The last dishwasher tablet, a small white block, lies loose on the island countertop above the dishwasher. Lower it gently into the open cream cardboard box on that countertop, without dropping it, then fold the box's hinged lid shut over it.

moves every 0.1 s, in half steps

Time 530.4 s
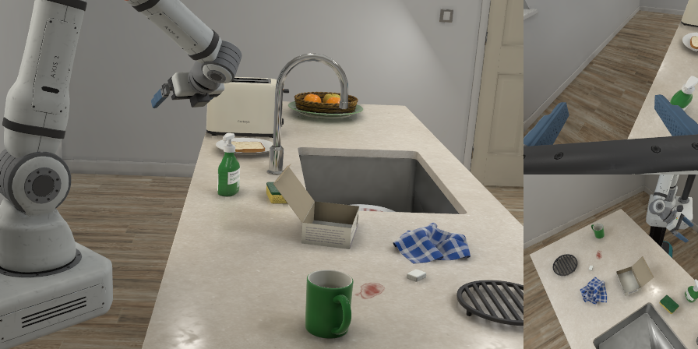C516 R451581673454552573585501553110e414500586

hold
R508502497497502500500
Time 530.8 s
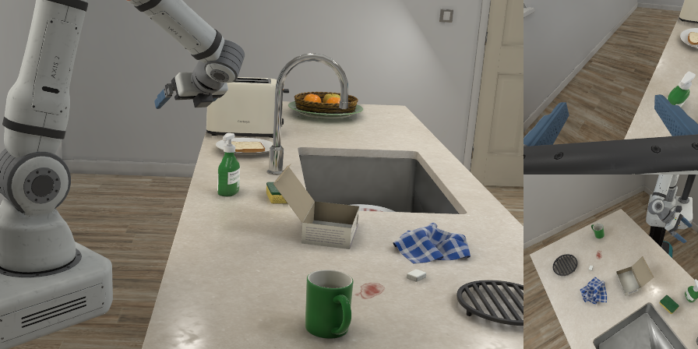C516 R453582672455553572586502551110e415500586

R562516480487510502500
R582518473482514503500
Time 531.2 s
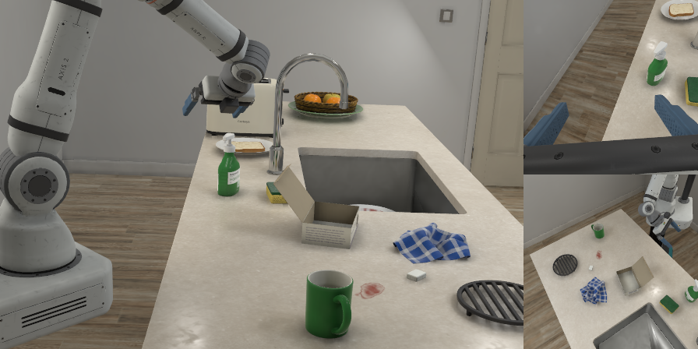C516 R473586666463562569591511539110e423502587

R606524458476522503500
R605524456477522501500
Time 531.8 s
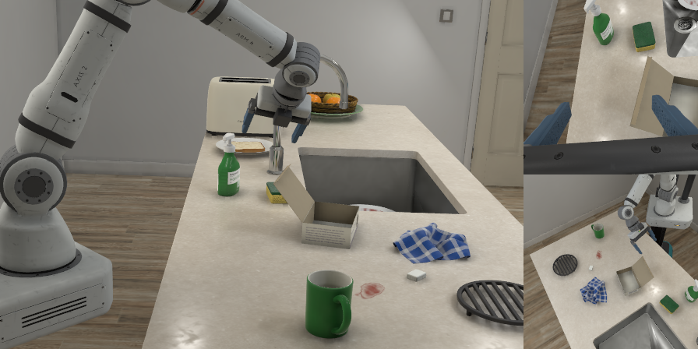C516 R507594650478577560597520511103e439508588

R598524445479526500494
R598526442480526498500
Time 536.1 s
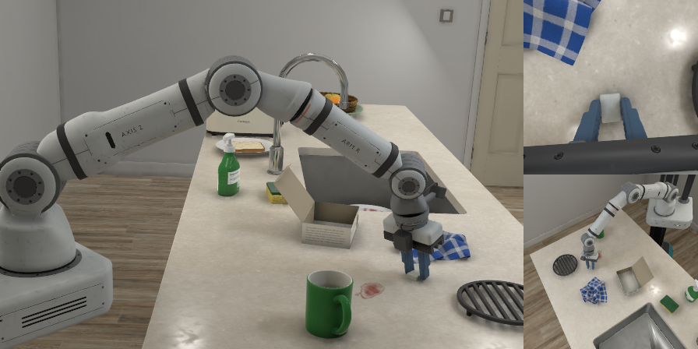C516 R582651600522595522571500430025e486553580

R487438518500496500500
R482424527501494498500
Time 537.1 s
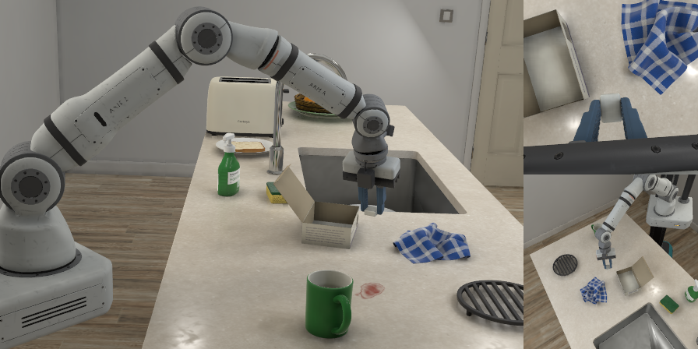C516 R560628632513595530591500459025e470533592

R438498586503470500500
R440504583501472498500
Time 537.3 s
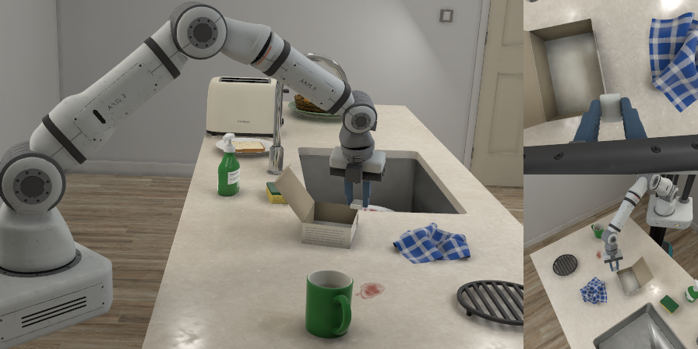C516 R553628641510594532595500469025e468531596

R450512576501480498500
R456520562502488501500
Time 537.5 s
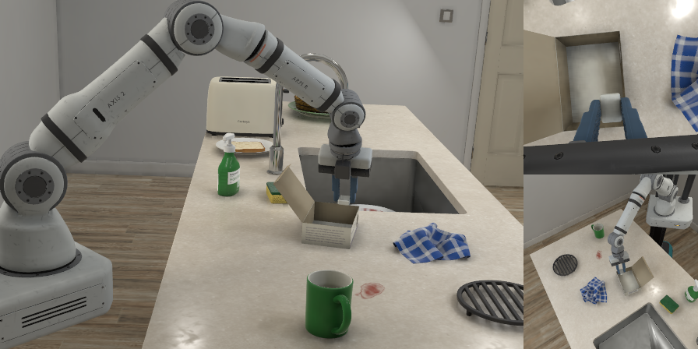C516 R547629650508594533597499477025e466530600

R470520543502494501500
R483516525
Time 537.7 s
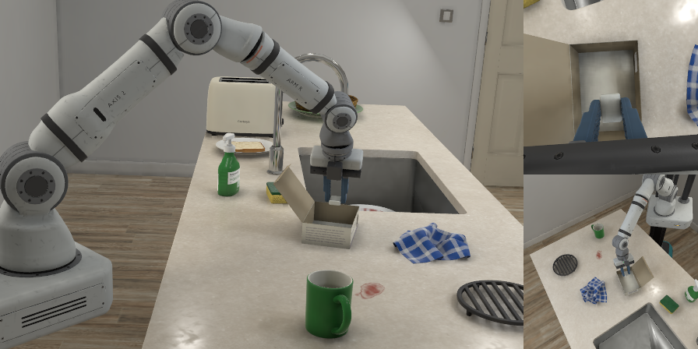C516 R543632655507594533598500480025e465531602

R492506512
hold
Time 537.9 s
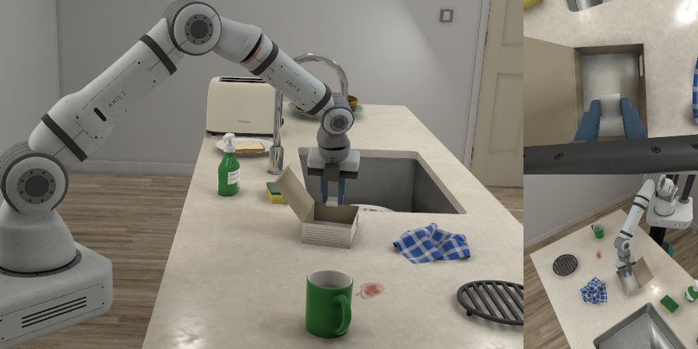C516 R542633656507594533598500480025e465531603

hold
hold
hold
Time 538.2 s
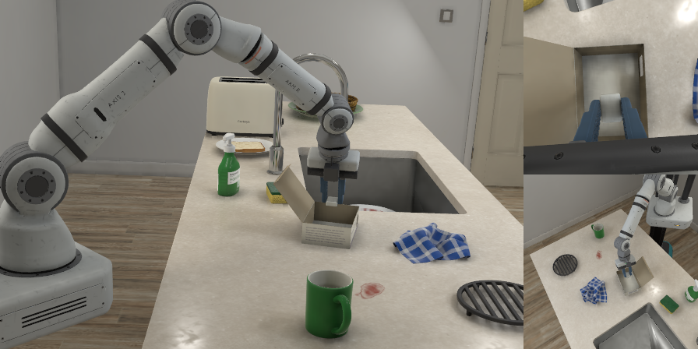C516 R542632656507594534598500480025e465531603

R500514503
R500532506
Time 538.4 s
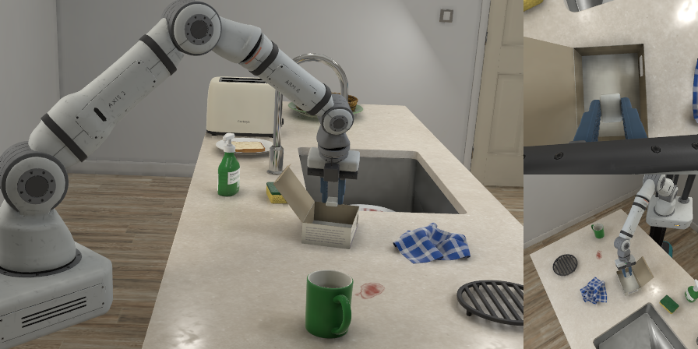C516 R542633656507594534598500480025e465531603

R502550510
R504560511
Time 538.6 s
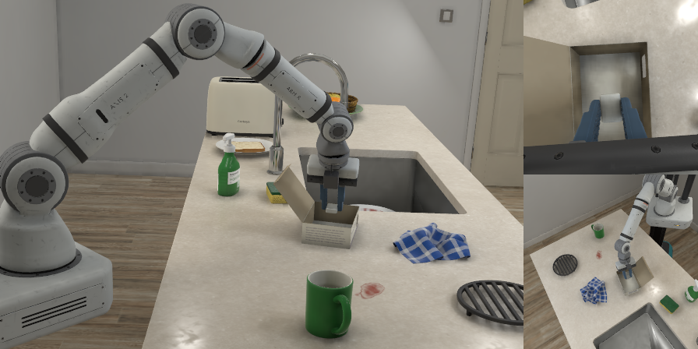C516 R543639657507594534598500480025e467534605

R502560510
R502552507
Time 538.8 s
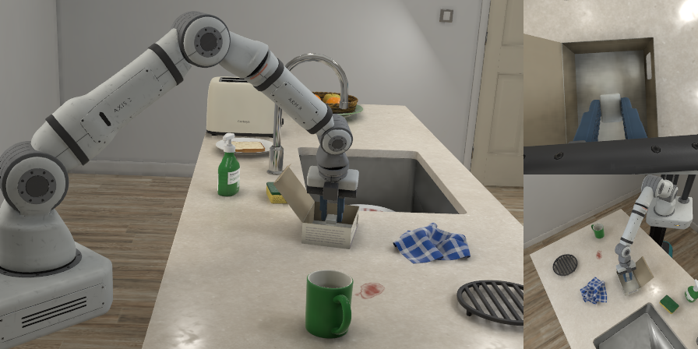C516 R543645658507594534598500480025e469538606

R500536503
R500522500
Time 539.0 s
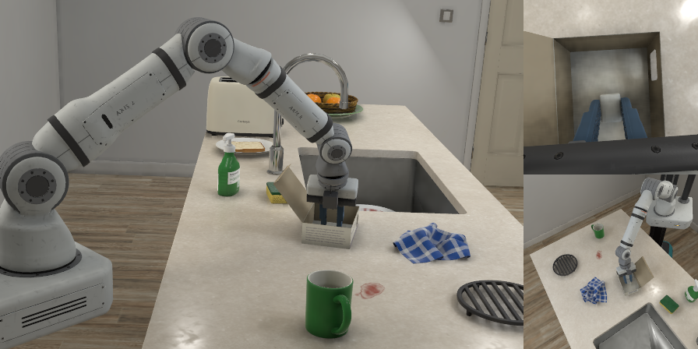C516 R543650659507594534598500480025e471540607

R500512500
R500508500
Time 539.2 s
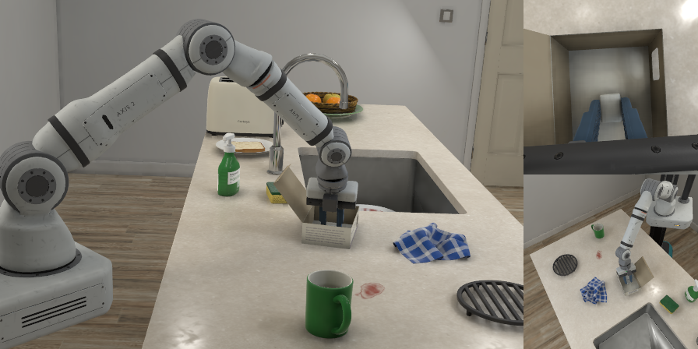C516 R543651659507594534598500480025e471541607

R500508500
hold
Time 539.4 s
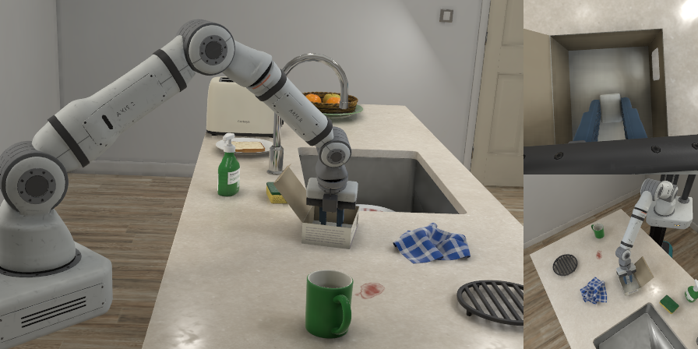C516 R543651659507594534598500480025e471541607

hold
R500500500
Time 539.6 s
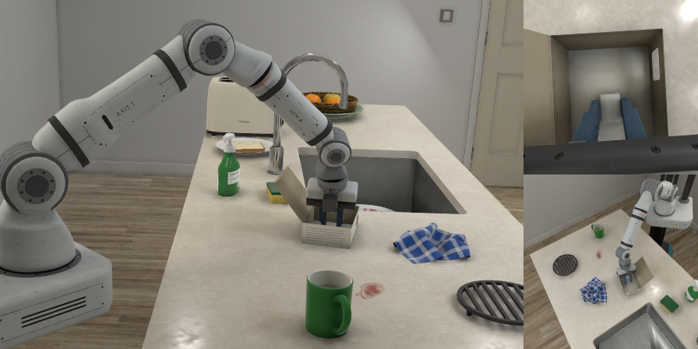C516 R543651659507594534598500480025e471541607

hold
hold
hold
